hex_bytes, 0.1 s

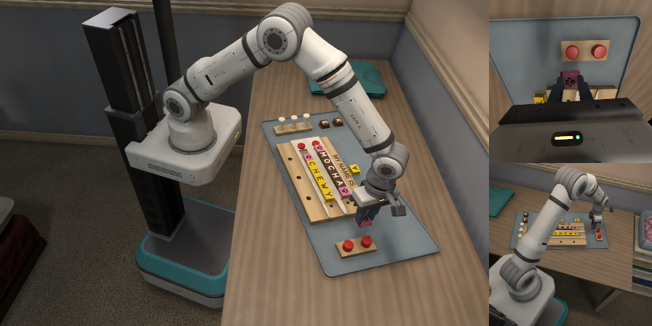R 340 744 520, 1 100 0, -96 1 -29, 27. Base. Camera 826, 0 71 70, 100 -1 0

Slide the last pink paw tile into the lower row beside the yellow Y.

76C89F8437FC7FD837D8A800800800
